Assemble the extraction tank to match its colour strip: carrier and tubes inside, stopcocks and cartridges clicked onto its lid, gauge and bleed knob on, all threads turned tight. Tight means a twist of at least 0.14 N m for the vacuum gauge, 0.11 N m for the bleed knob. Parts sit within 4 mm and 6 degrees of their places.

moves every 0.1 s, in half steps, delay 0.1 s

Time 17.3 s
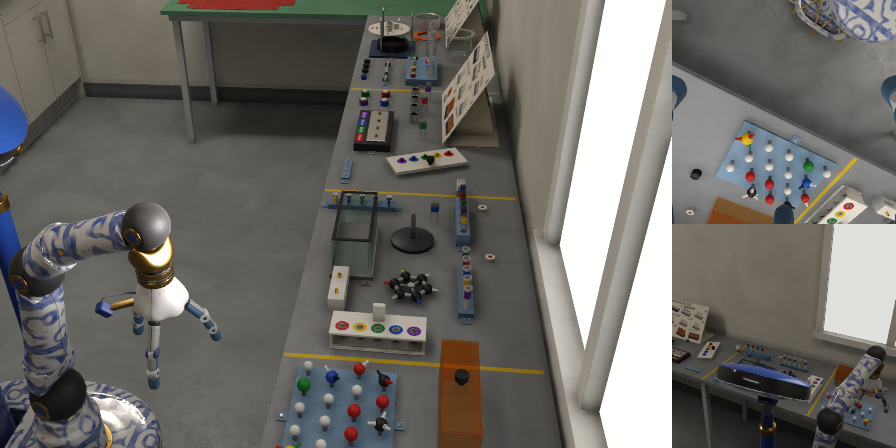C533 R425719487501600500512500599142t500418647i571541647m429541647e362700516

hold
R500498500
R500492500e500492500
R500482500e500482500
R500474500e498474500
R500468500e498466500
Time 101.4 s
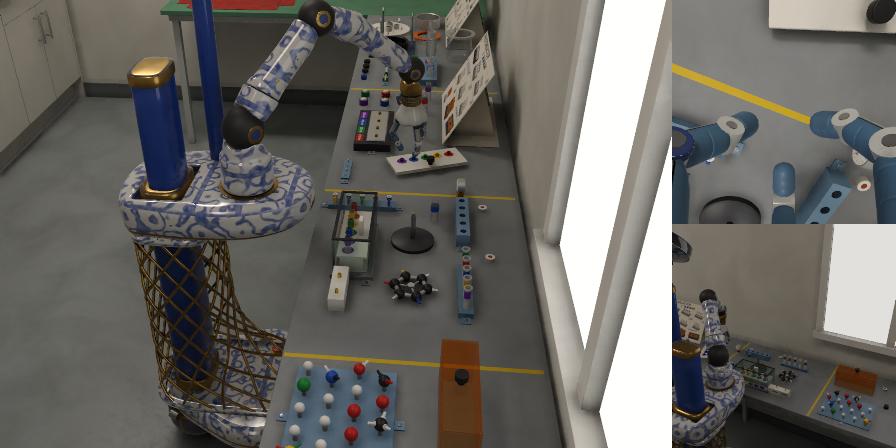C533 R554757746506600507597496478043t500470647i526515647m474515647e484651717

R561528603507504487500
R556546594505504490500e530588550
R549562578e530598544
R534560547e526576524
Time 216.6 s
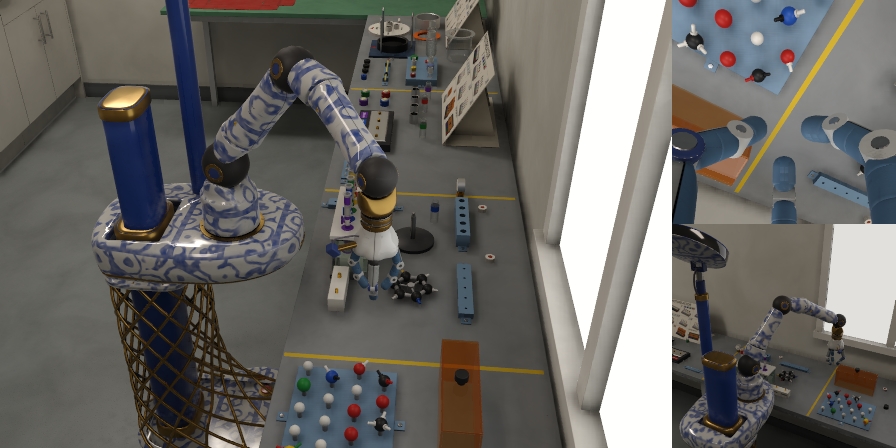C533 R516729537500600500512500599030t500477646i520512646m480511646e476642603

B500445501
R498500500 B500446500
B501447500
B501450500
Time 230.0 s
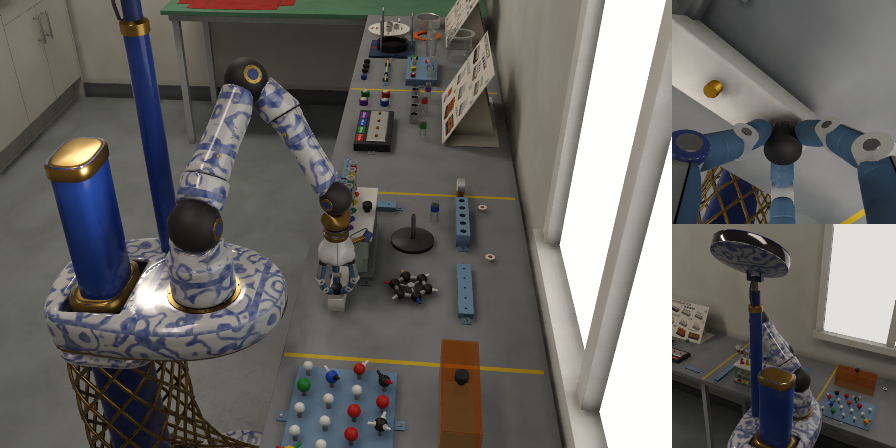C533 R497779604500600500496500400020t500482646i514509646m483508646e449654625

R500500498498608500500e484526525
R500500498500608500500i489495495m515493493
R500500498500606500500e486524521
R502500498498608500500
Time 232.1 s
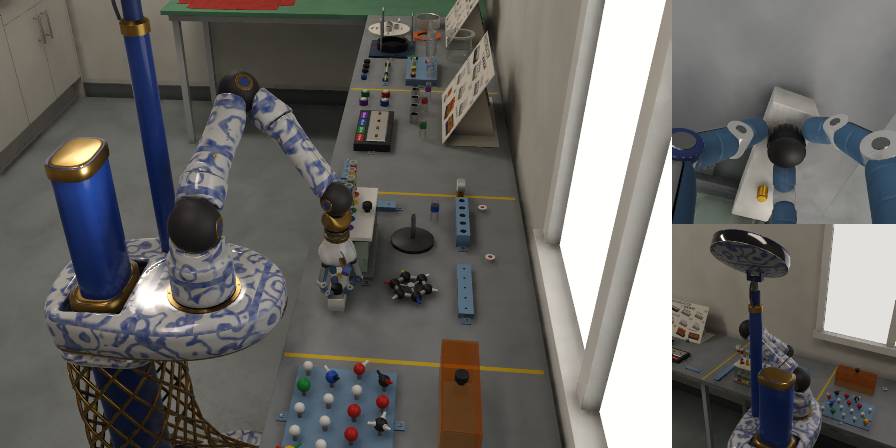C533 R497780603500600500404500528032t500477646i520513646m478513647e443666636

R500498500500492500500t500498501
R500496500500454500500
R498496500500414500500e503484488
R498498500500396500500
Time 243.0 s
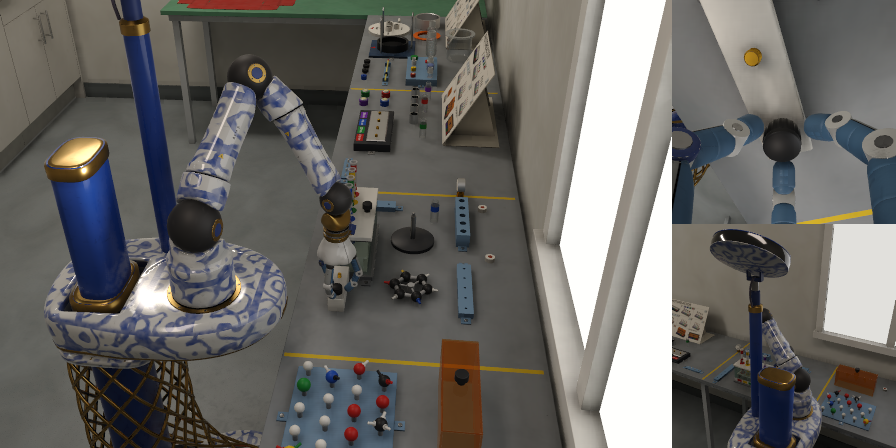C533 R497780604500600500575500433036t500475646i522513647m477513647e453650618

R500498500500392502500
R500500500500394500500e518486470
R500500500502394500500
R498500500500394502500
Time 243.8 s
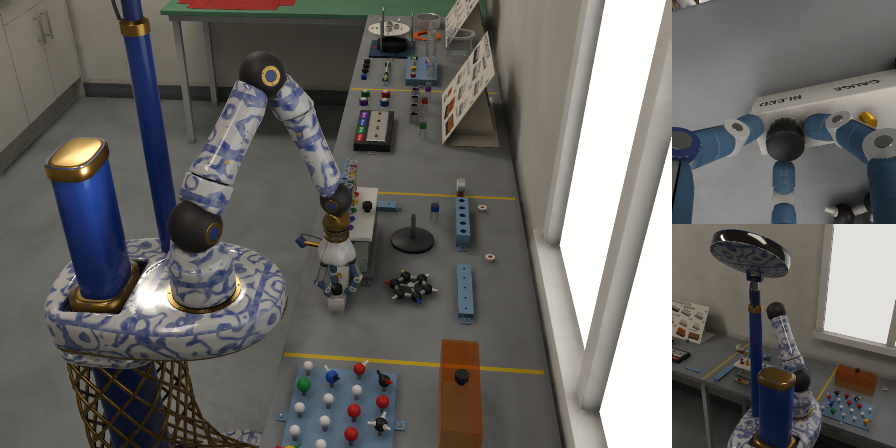C533 R497780604500600500569500573036t500475646i522513647m477513647e460644606

R500498500500394502500
R500500500500392500500e514494477
R500500500500394500500
R500500500500396500500
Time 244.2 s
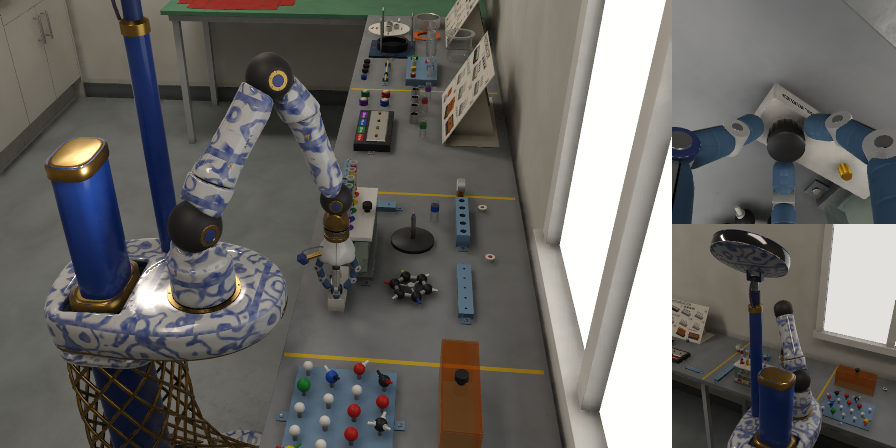C533 R497779603500600500493500600036t500475646i522513647m477513647e464642599

R500500500502394500500
R500500500502394502500
R498500500500394502500e512498477
R500500500500394500500
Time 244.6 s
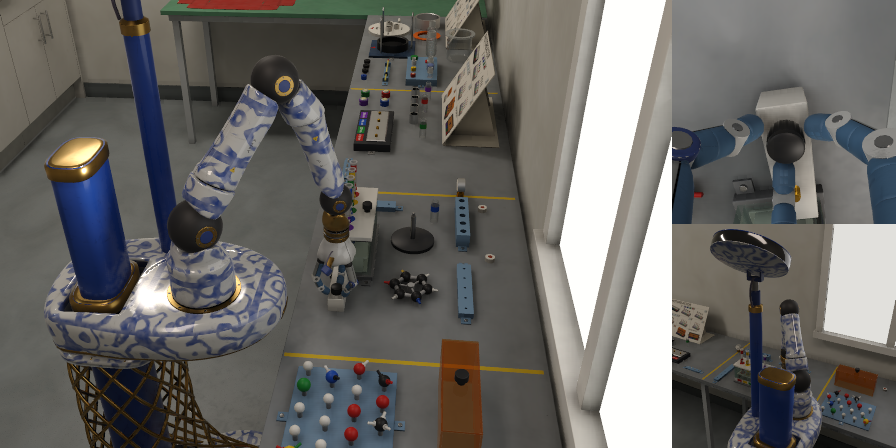C533 R497780604500600500422500563036t500475646i522513647m477513647e468642593

R500498500502402500500
R500498498502438500500
R500500498500480500500
hold
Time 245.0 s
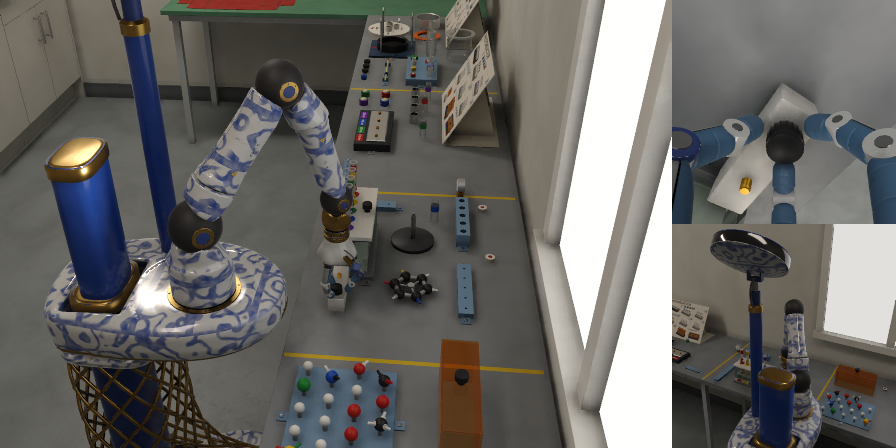C533 R497779603500600500400500501036t500475646i522513647m477513647e470641588

hold
Rt500502500i497499500m503498500
Rt500504500i495497500m505497500
Rt500504500
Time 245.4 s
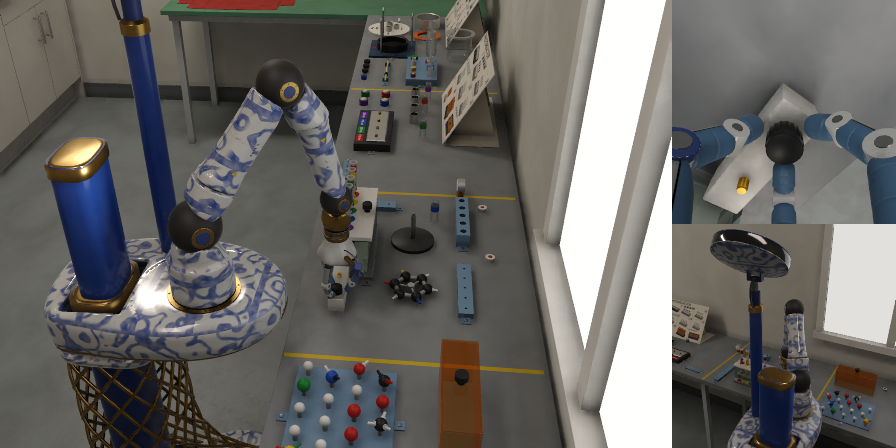C533 R497779603500600500400500500035t500475646i522513647m478513647e470642588

Rt500504500i495497500m505497500
Rt500504500i495497500m505497500
Rt500504500i499500499m501500499
Rt500504500i500500499m500500499
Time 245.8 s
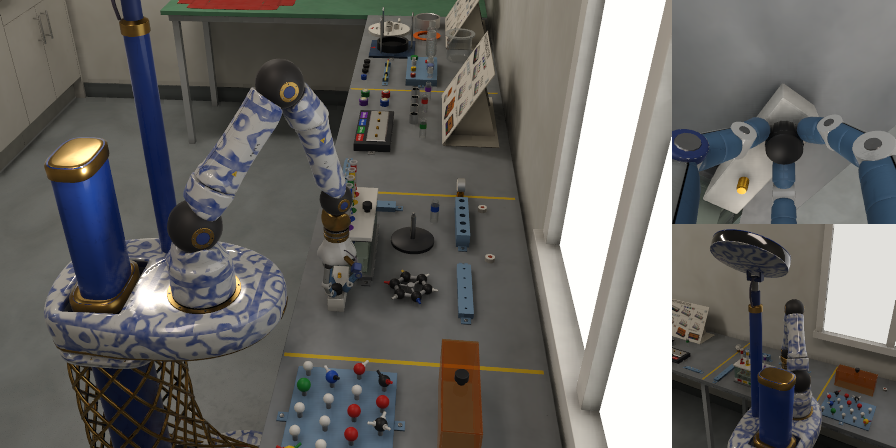C533 R497779603500600500400500500024t500480646i517510647m482510648e470642588

R500500500t500504498i492495496m509495496
Rt500511494i481489490m519489490
Rt500518490i473485483m528484483
R500498500500508500500t500520489i472485482m528484482
R500498500500546500500
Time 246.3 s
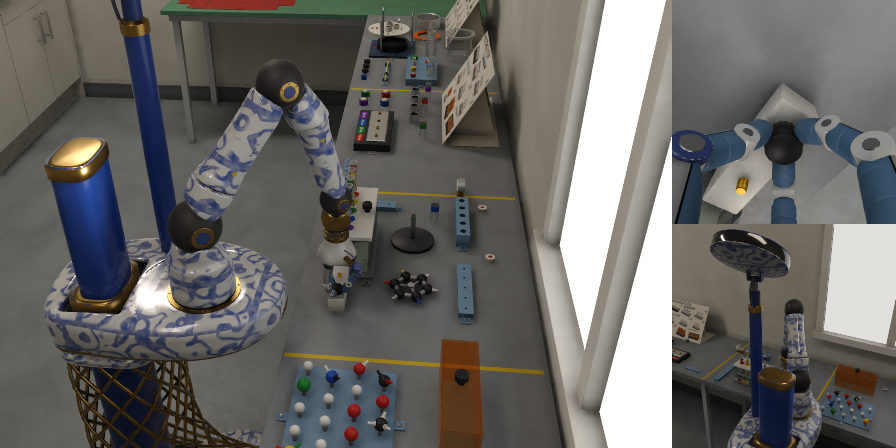C533 R497780603500600500400500500020t500483646i516508646m483509646e470642588

R502498500500586500500e484498525
R502498500498604498500i473487483
R502498500498606498500
R502498500500606498500
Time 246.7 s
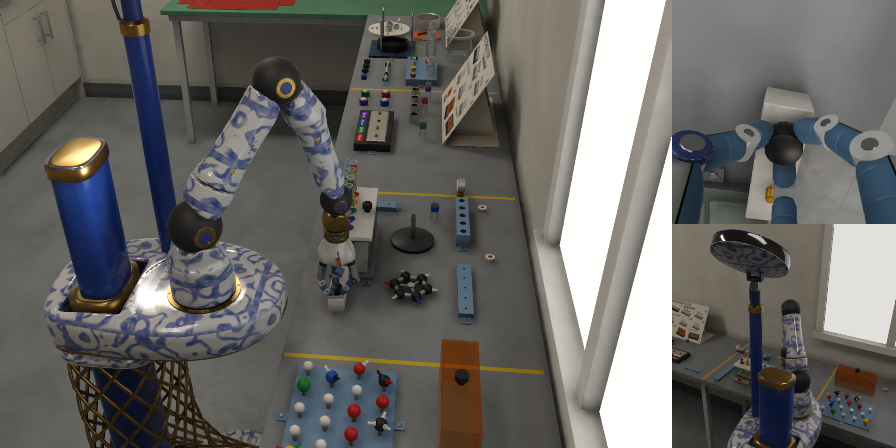C533 R497780603500600500415500552019t500483646i516508646m484510646e468642593

R502498500500608500500
R502498500498608500500
R502498500498608498500
R502498498498606498500e479506534
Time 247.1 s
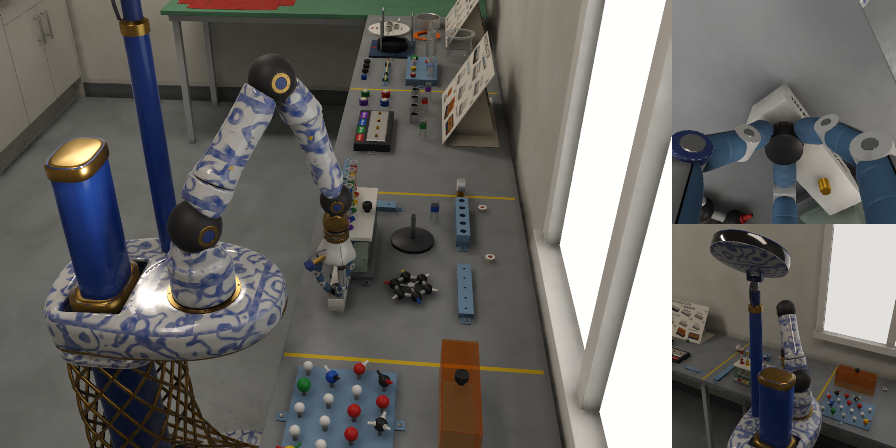C533 R497780604499600500480500598019t500483646i516508646m484510646e465642598

R504498498498606498500i472488482m526483482
R504498498498606498500
R504498498500606500500
R504498498500606500500e479512536
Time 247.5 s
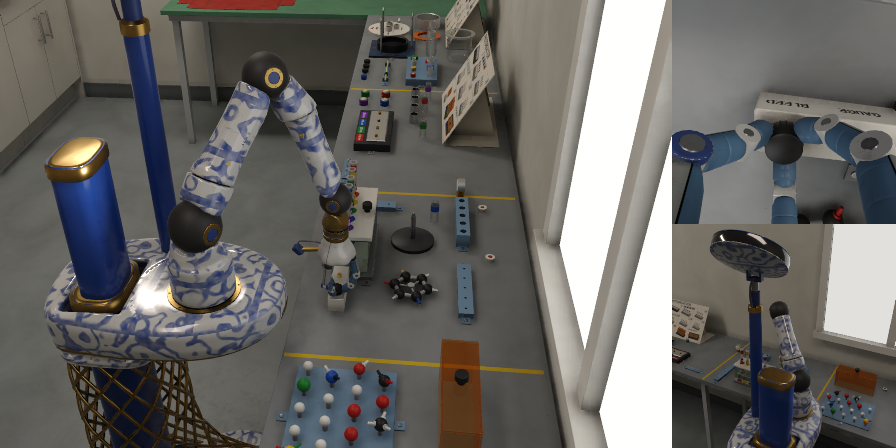C533 R497780604500600500557500582019t500483646i516508646m484509646e461644605

R502498496498606500500
R502498496498606498500i471489482m525484483
R502498496498608500500
R502498496498608500500e477518540
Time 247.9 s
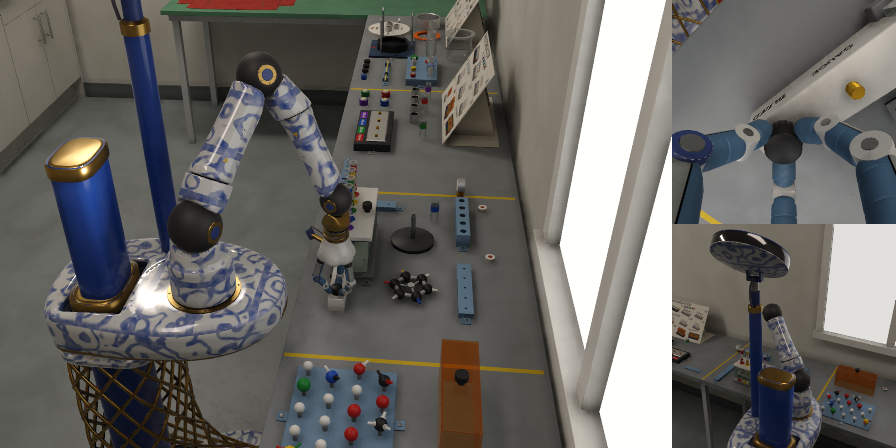C533 R497780604500600501600500505019t500482646i516508646m484509646e456647614

R502498496498608500500
R502498496498608500500
R502498496498606500500e479520532
R500498496498606500500
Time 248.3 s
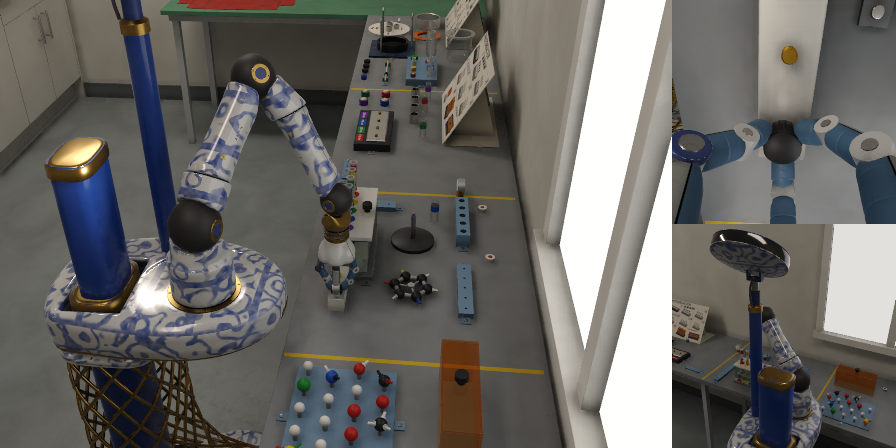C533 R497780604500600500578500438019t500482646i515508646m484508646e453651619

R500496496498608500500e478522530
R500498496500608500500
R500498496500608498500t500521488i474488483m527486483e482522526
R500496498498606500500
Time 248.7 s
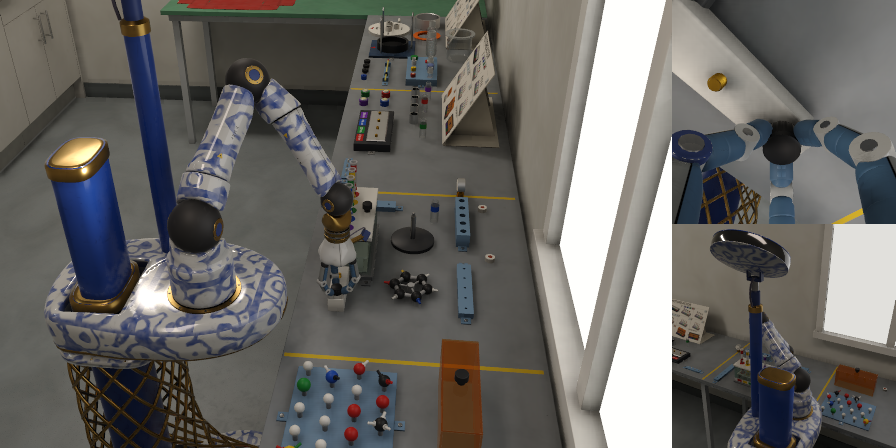C533 R497780604500600500498500400019t500482646i514508646m483507647e448657627

R500496498498606500500
R500498498500606498500e486520521
R500498498500606498500
R500498498500606500500e486520519
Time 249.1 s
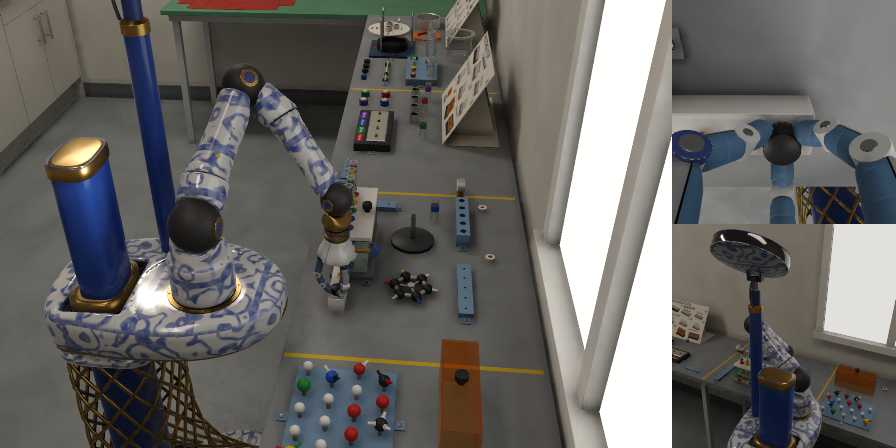C533 R497780604500600500433500426019t500482646i514508646m483509647e446660631

R502498498500608500500
R502498498498608498500t500520489i472490483m524481482
R502498496498600498500i470492483m521478483e487518515
R500498498500564500500i469495483m518473483
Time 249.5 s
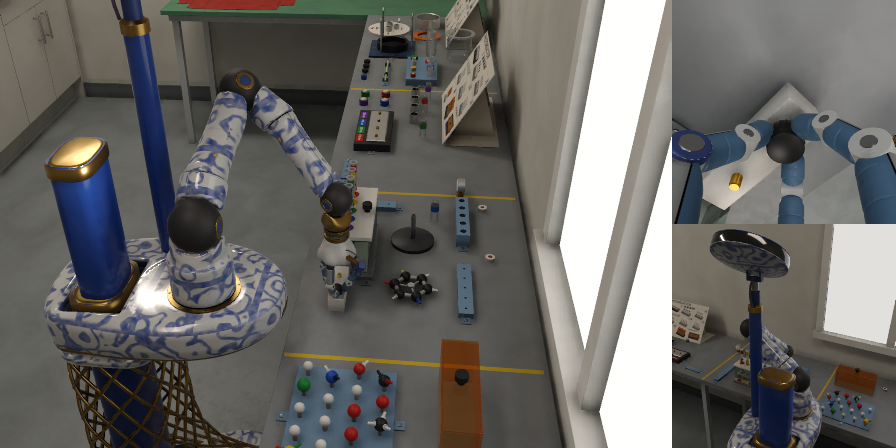C533 R497780604500600500400500497020t500483645i517504646m489516646e443665635

Ri469499484m516469483
R500496498500504500500i469502484m515468482
Ri469503484m515467482
Rt501514492i475500488m514475486
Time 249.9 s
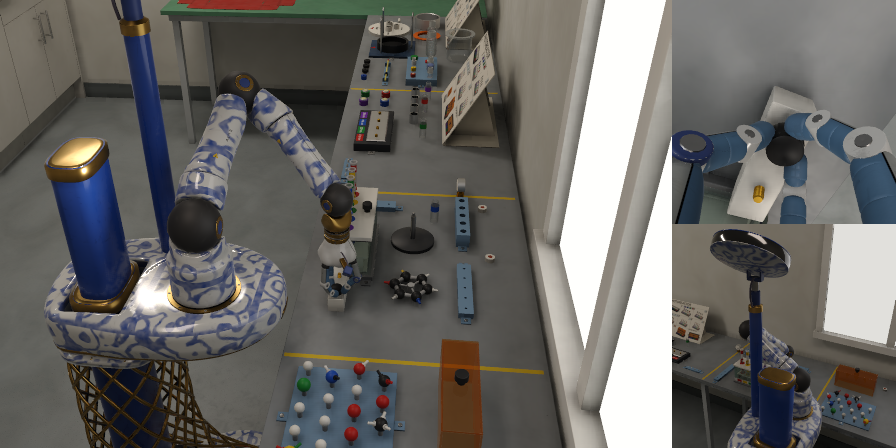C533 R497780603499600500403499525018t500484645i516500645m489517646e443666636

Rt500505498i492500497m506493497
Rt500499500i501500500m500501500
Rt500499500i501501500m499500500
Rt500498500i501502500m498499500
R500498500t500498500i501502500m498499500
Rt500494500i505506500m493500500
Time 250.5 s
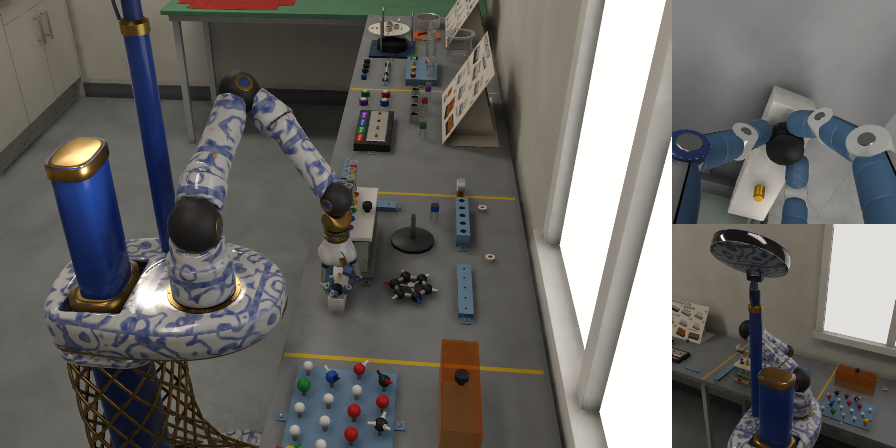C533 R497780603500600500403500525024t500481646i519501646m488519647e443666636

Rt500492500i508510500m490501499
Rt500494501i506511501m491497500
Ri502507501m494496501
R500496500m497496501
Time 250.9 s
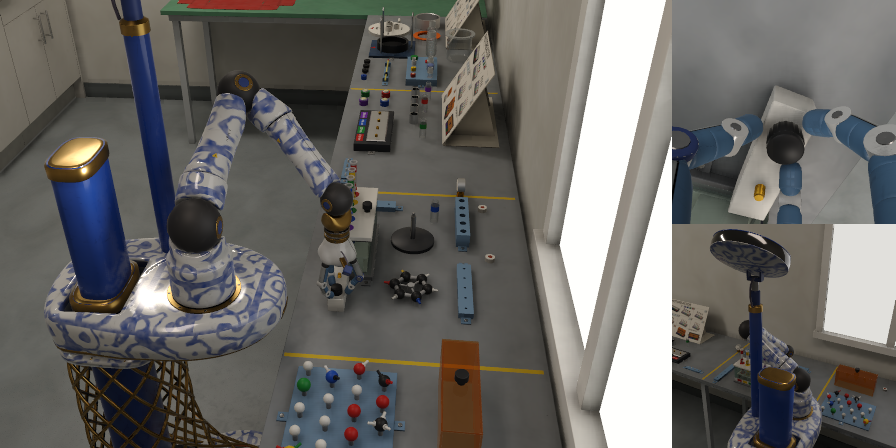C533 R497780603500600500403500525039t500473646i525512646m477516647e443666636

R500474500t500499500i499501500m499498500
R502450500500496500500i499501500
R514430501500474500500e476462478
R530420502500448500500e486458471
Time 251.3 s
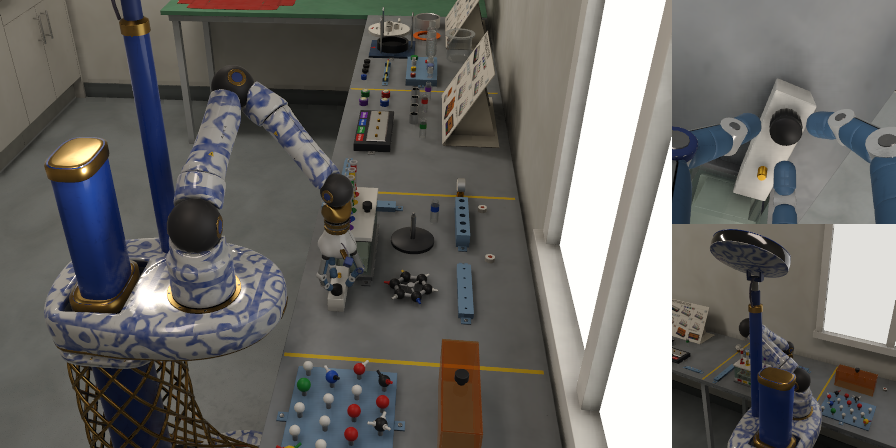C533 R498772603500600500402500521039t500473646i524513647m477514647e440662634

R538434503500424500500e505460467
R542456501500408500500
R542472501500400502500
R542478503500398502500
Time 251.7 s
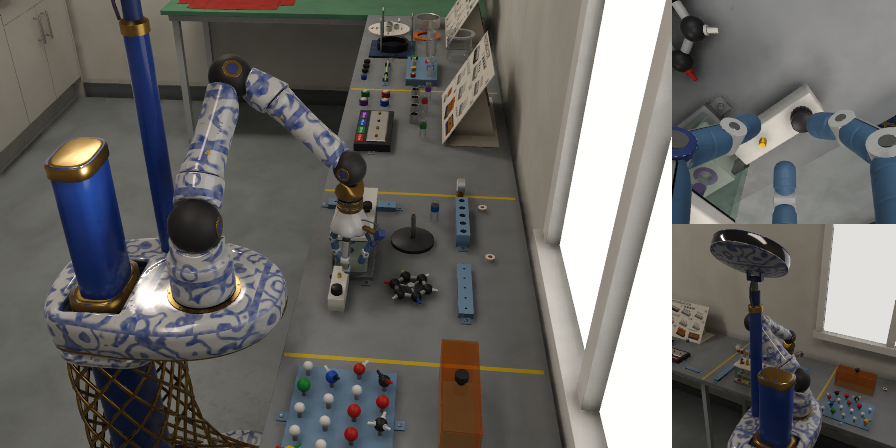C533 R506759604500600500408500461039t500472646i524514647m476514647e440653627

R542482503500400500500
R542484503502400500500e532482469
R542484501502398500500e534486469
R544486500502398500500e534488469
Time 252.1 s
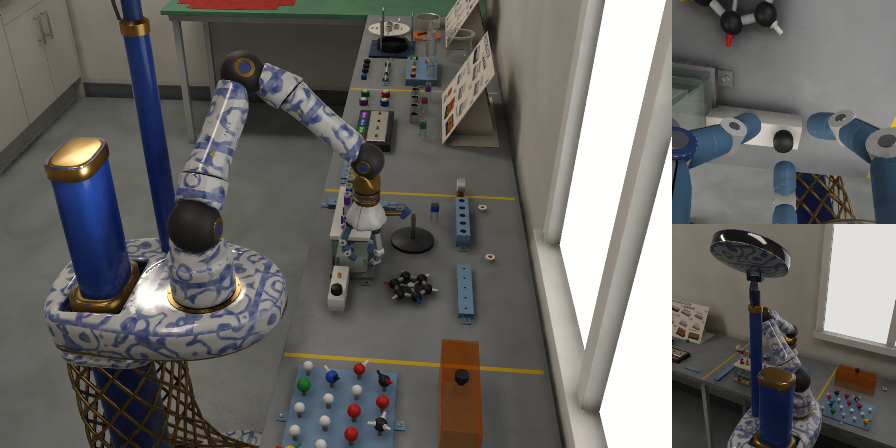C533 R515755604499600500461500408039t500472646i524514647m476514647e448649620

R544488502502400500500
R544490502502400500500
R542492503502400500500
R542492503502400500500
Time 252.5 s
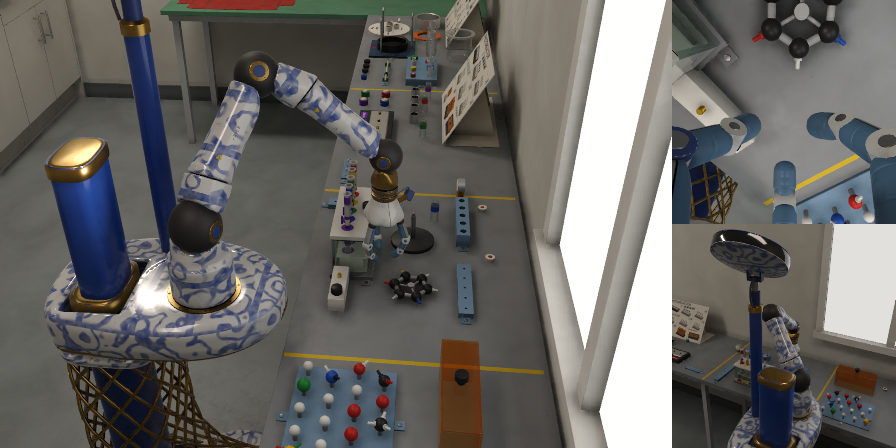C533 R525753604499600500537500407039t500472646i524514647m476514647e456647612

R544492502502400500500
R544492500502400500500e534506479
R544494500502400500500
R544494502500398500500
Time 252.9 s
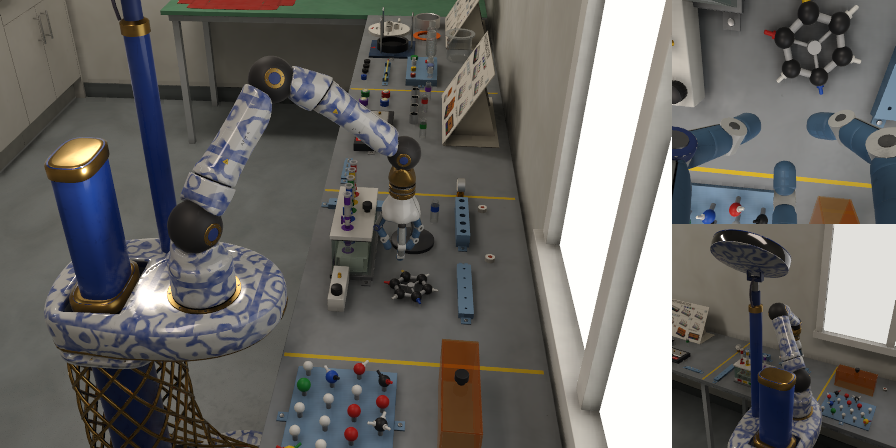C533 R535751605499600500591501459039t500472646i524514647m476514647e464647606

R544494502502398500500
R544494502502400500500
R544496500502400500500
R544498502502400500500e535516481
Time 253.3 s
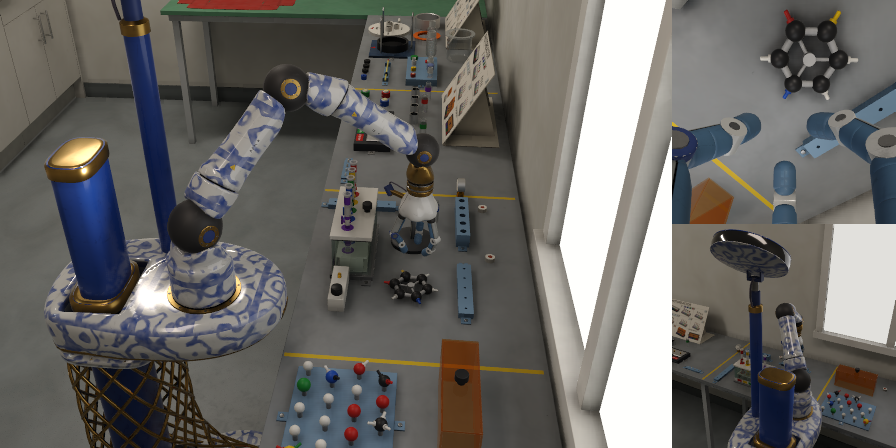C533 R545750605499600500594501535039t500472646i524514647m476514647e473649600

R544500502502400500500e535520483
R546504502502400498500e536524479
R554516502502404498500
R556526501500414500500
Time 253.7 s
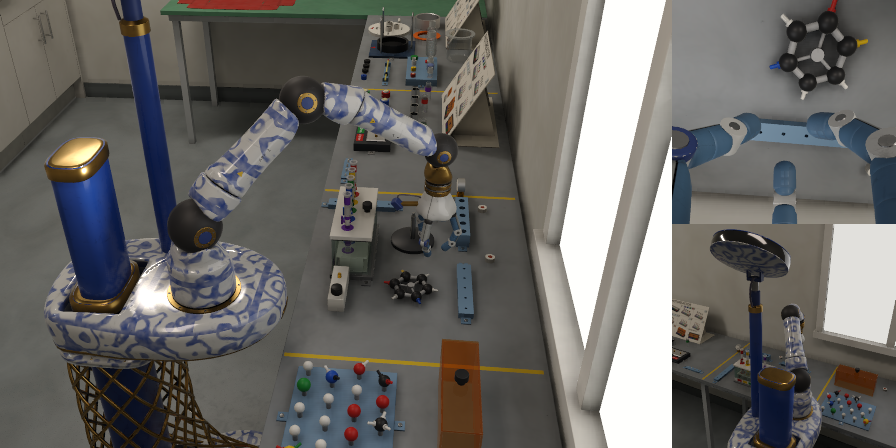C533 R555751605500600500543500590039t500472646i524514647m476514647e481654596

R542536503500442500500
R522538502502472498500
R508524499502490498500
hold
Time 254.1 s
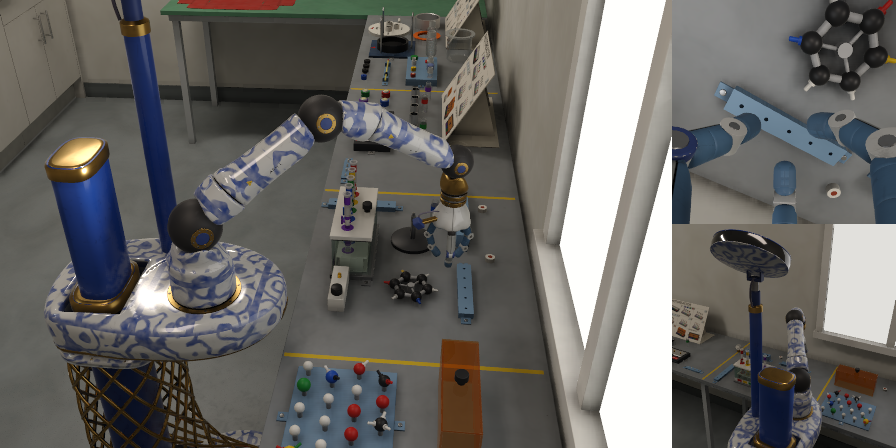C533 R563758606500600500508500600039t500472646i524514647m476514647e490663593

hold
hold
B500501500
B500505500
B500510500
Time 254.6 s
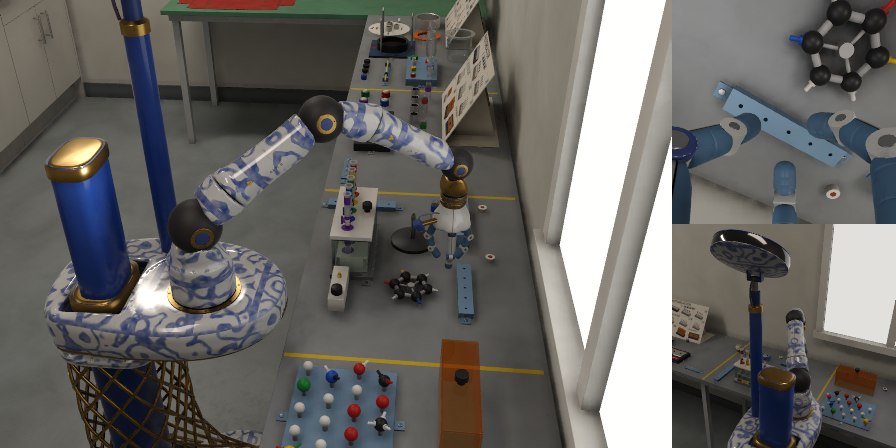C533 R563758606500600500507500600039t500472646i524514647m476514647e490663593

B500514500
B501519500
B501524500
B501528500
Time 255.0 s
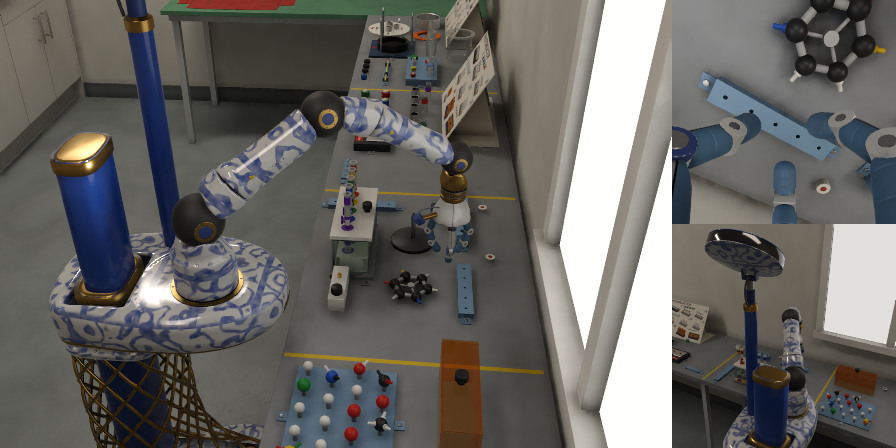C533 R564758613500600500508500600039t500472646i524514647m476514647e491663599

B501532499
B501536499
B501540500
B501543500
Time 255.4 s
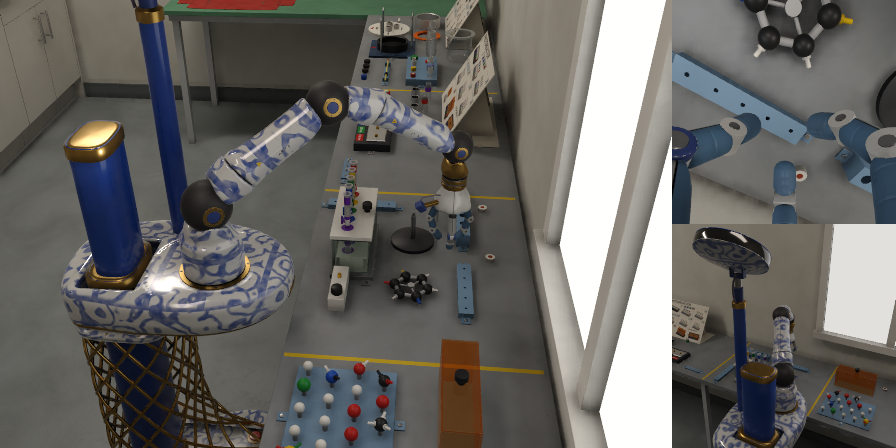C533 R567759627500600500508500600039t500472646i524514647m476514647e493663613

B501545500
B501547499
B502550499
B502552500
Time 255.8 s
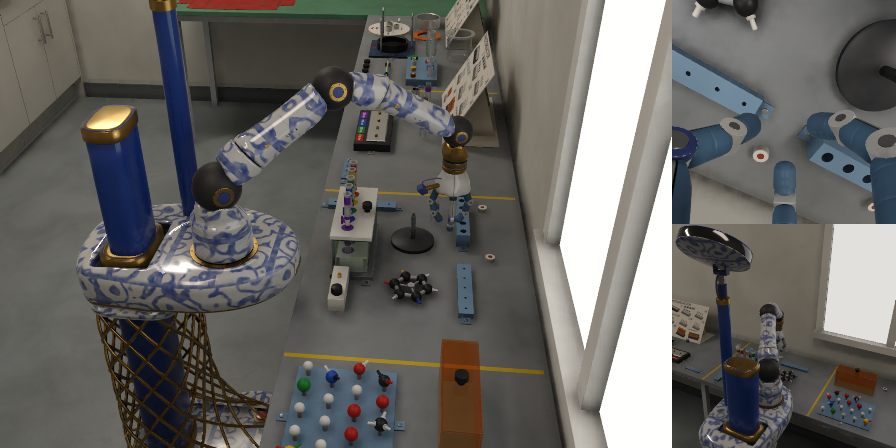C533 R569758647500600500508500600039t500472646i524514647m476514647e496663632

B501552500
B501552499
B502552499
B502552500
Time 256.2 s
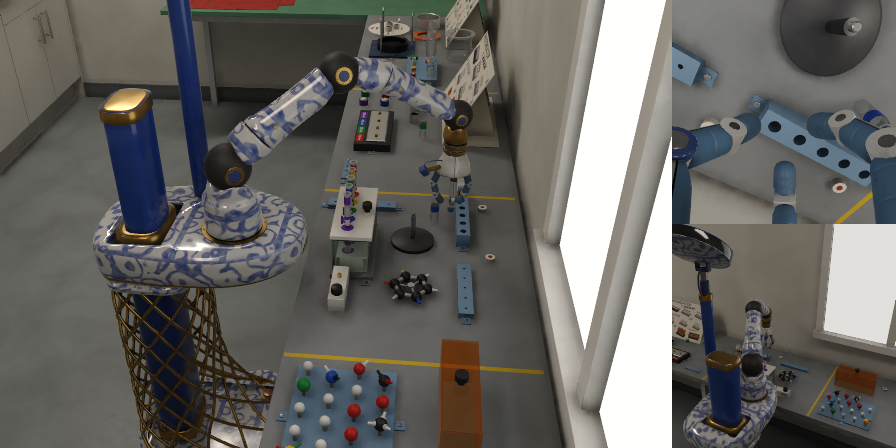C533 R573758670500600500508500600039t500472646i524514647m476514647e499663655

B501551500
B501549500
B501548499
B502546499
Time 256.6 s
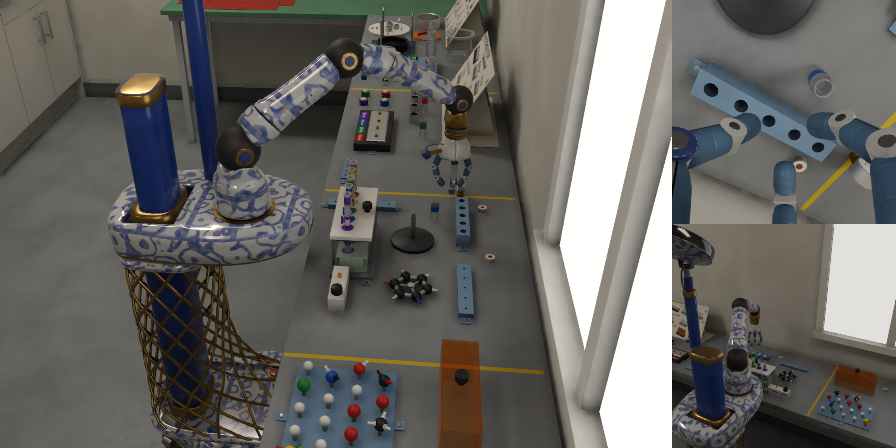C533 R576758692500600500508500600039t500472646i524514647m476514647e502663677

B502543500
B501540500
B500536500
B501532500
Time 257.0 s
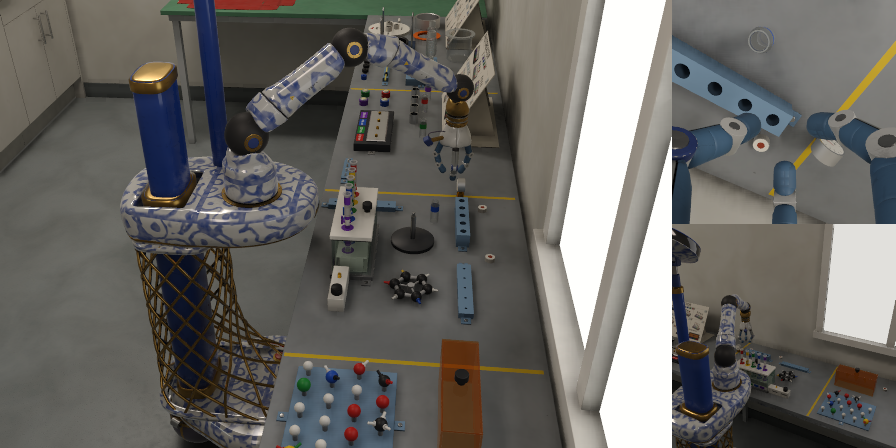C533 R579759711500600500508500600039t500472646i524514647m476514647e506663696

B501528500
B501524499
B501520499
B500515500
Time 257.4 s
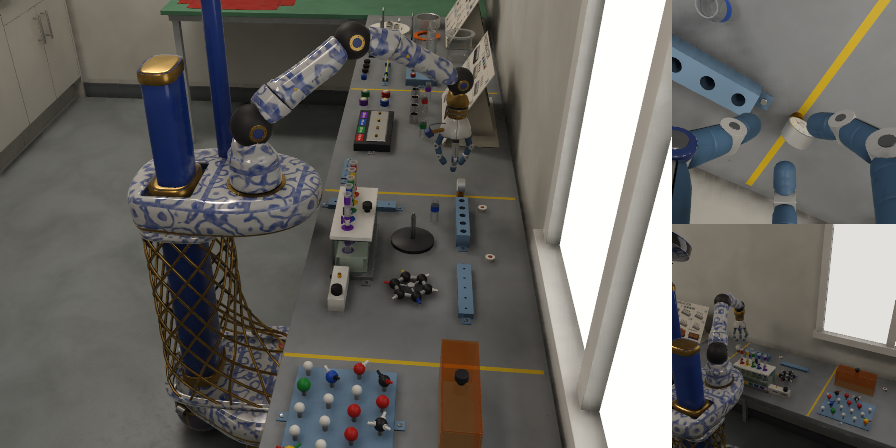C533 R581758722500600500508500600039t500472646i524514647m476514647e507663709

B500510500
B500505500
hold
hold
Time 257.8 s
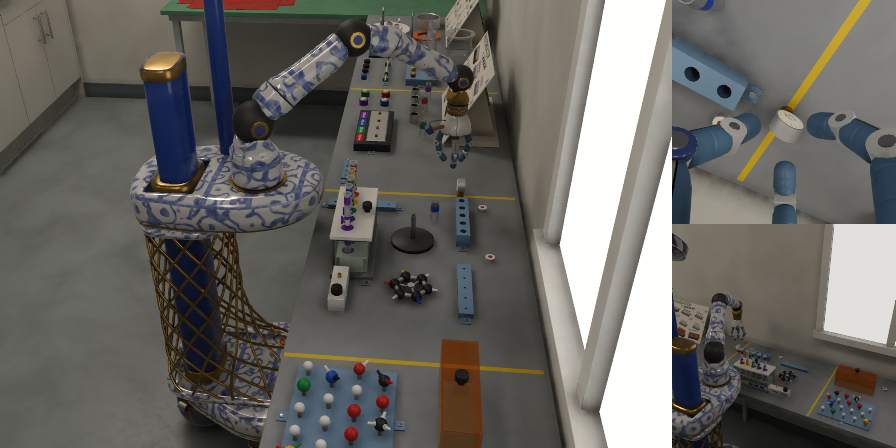C533 R582759726500600500508500600039t500472646i524514647m476514647e508663713

hold
hold
R523516510t500497500i503502500m497501500
R542532521500498500500t500494500i506503500m494503500
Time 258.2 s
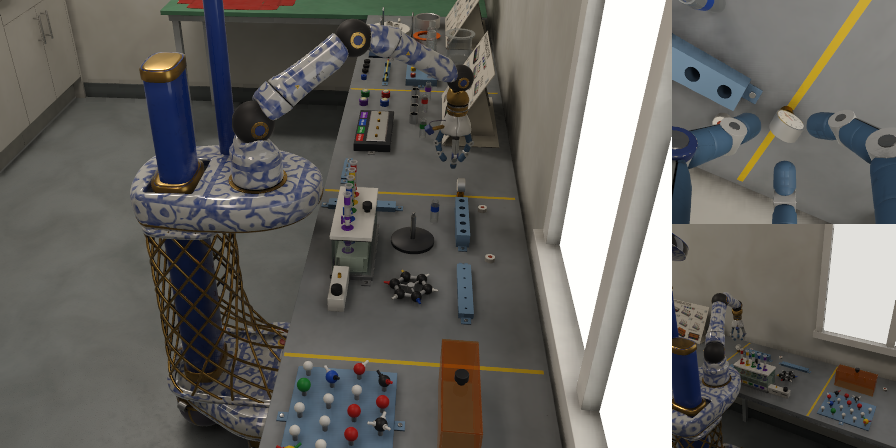C533 R583760727500600500508500600040t500472646i524514647m476514647e510666714

R542544521i505503500
R529544516
R515528509
hold
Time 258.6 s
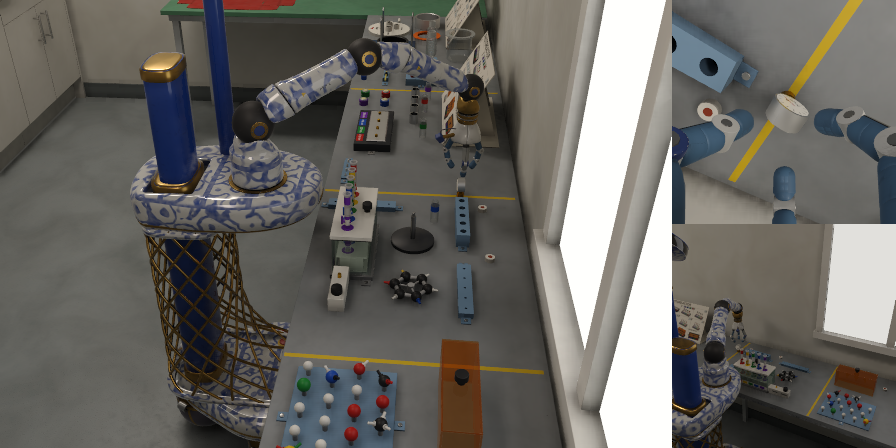C533 R590768730500600500507500600051t500467646i529517647m471517647e516677715

hold
hold
R500516500
R498532500
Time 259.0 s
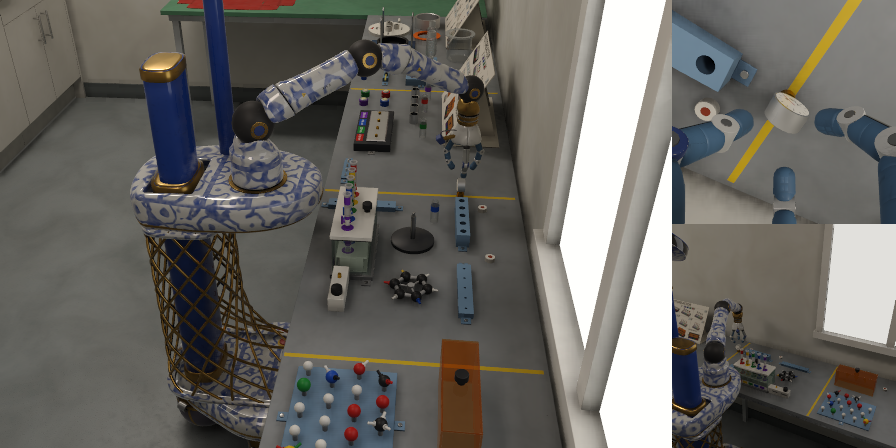C533 R590769730500600500507500600052t500466646i529517647m471517647e516677715

R498538498
R500538498
R500536500
R500530500
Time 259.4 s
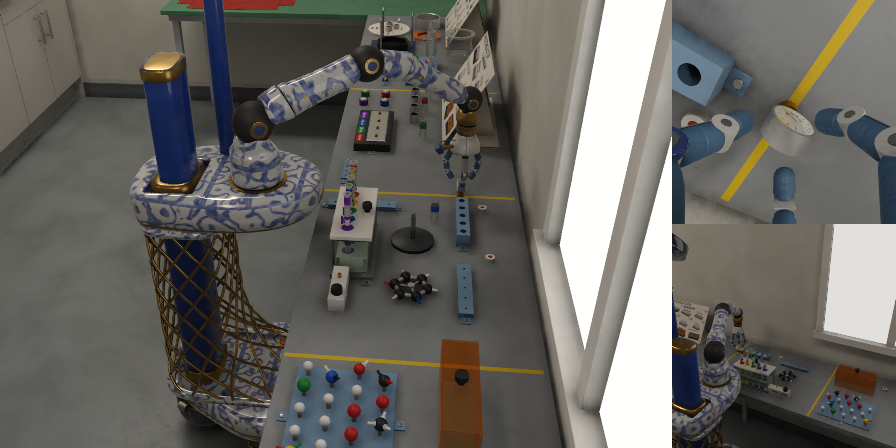C533 R590777730500600500507500600052t500466646i529517647m471517647e517681715

R500516500
hold
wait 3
Rt500505500i495497500m504497500
hold
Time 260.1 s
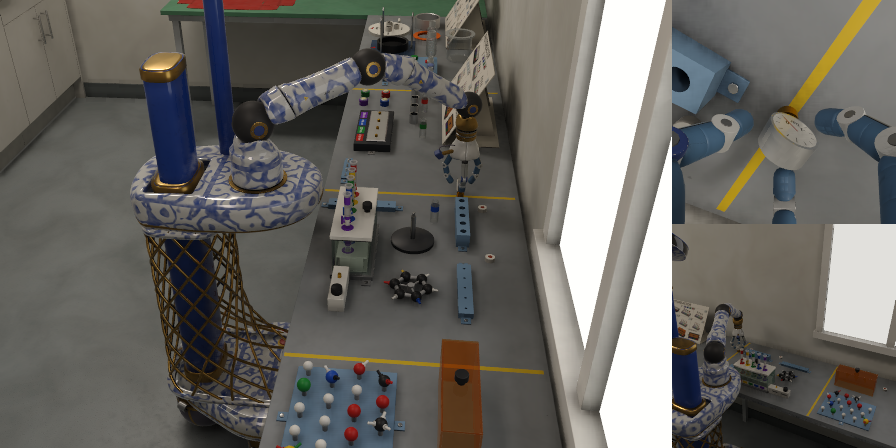C533 R590780730500600500507500600051t500467646i529517647m471517647e518683715

Rt500505500m504497500
Rt500505500i495497500m505497500
Rt500505500i495497500
Rt500505500i495497500m505498500
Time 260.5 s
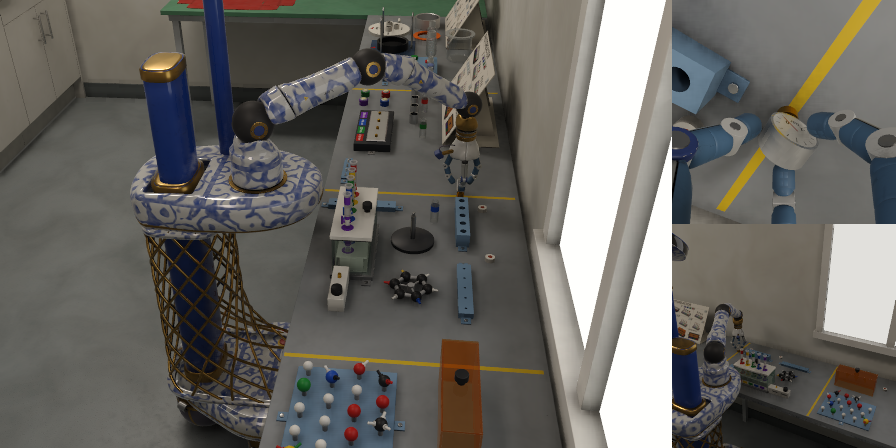C533 R590780730500600500507500600037t500474646i523513647m476514647e518683715

Rt500505500i495497500m505498500
Rt500505500i495497500m505497500
Rt500505500i495497500m504497500
Rt500499500i495497500m505497500
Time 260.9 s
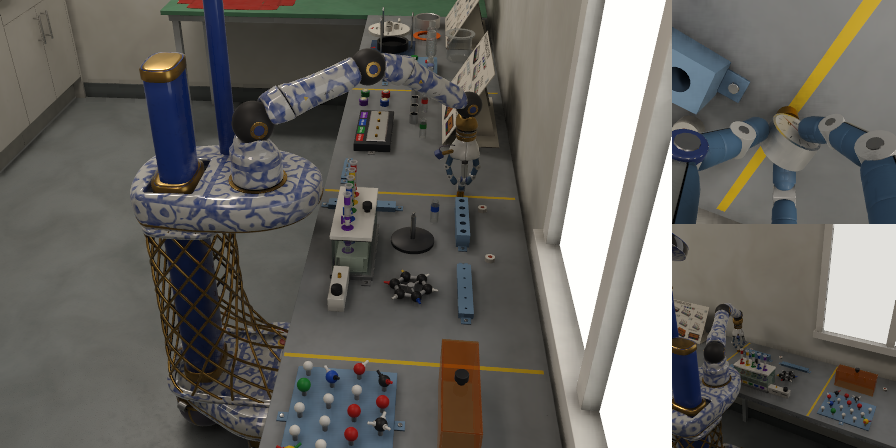C533 R590780730500600500507500600026t500479647i518510647m481511647e518683715

Rt500503499i496498498m504498498
Rt500507497i491495495m509495495
Rt500512495i486493492m514493493
Rm514493493
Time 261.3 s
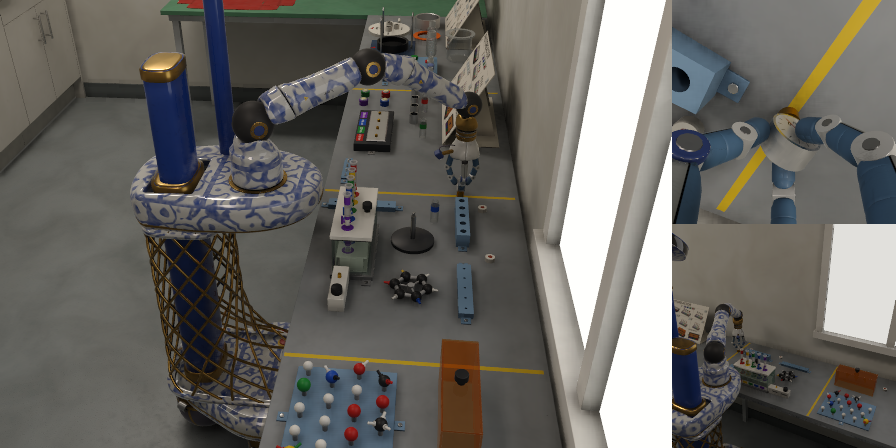C533 R590780730500600500507500600022t500481646i516508647m483510646e518683715

R500486498
R500462498
R493434493
R484406481
